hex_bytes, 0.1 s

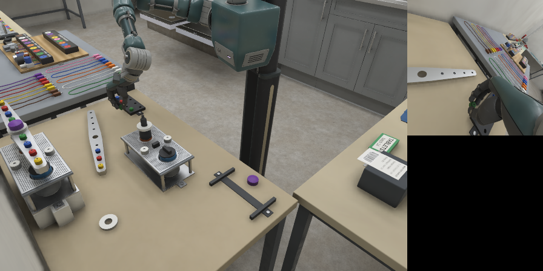R -318 593 975, 2 100 2, -92 1 40, 8, tips 15 35 124, 24 58 125, 6 58 125, -10 41 57, -21 41 52. Base. Camera 1458, -1 60 80, 100 1 0

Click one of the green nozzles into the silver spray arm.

92F7F07FF7FF7F3780FFF8008008008008008008008008007F48097F9800800800800800800
